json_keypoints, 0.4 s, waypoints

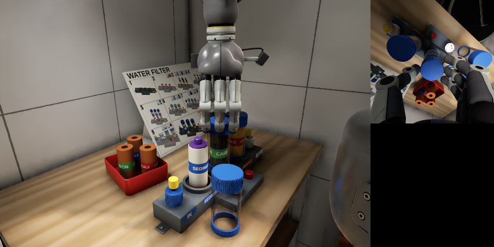R 520 73 899, 0 -1 -100, -90 43 0, 55, tips 0 -41 176, 30 35 178, 0 38 178, -30 34 178. Camera 41 310 1081, 90 -28 -34, -31 -95 -3
{"arm": {"points": [520.1, 74.2, 1019.1, 554.2, 57.3, 899.2, 485.9, 89.5, 899.0], "thumb": [0.0, -41.2, 175.8], "index": [30.3, 35.2, 177.9], "middle": [0.0, 37.6, 178.2], "ring": [-30.3, 34.4, 177.9]}}

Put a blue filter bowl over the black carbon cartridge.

{"arm": {"points": [520.1, 74.2, 1019.0, 555.0, 56.8, 899.1, 485.3, 89.9, 898.9], "thumb": [0.0, -42.0, 175.7], "index": [30.3, 28.8, 177.8], "middle": [0.0, 39.0, 178.0], "ring": [-30.3, 27.1, 177.8]}}
